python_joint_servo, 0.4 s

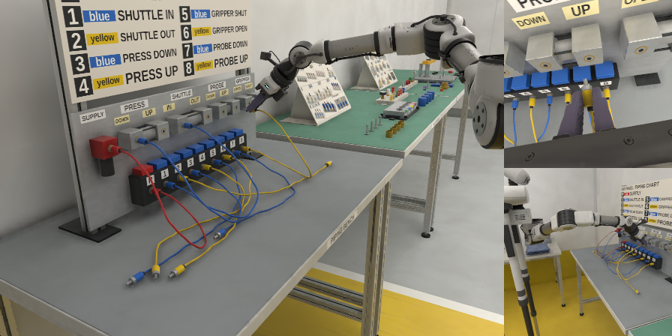R joints 65 111 -103 82 -76 36 14, 926 -234 223, 71 6 -71, 8 -100 0, 14. Torso joints 682. Base. Camera 231 880 488, 50 -80 -33, -85 -53 -3
arm.servo_j([1.141, 1.943, -1.802, 1.437, -1.332, 0.631, 0.237])
arm.gripper.move(0.014)
torso.move(0.682)
base.move(0.000, 0.000, 0.000)

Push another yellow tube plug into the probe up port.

arm.servo_j([1.075, 1.945, -1.832, 1.364, -1.387, 0.645, 0.344])
arm.gripper.move(0.000)
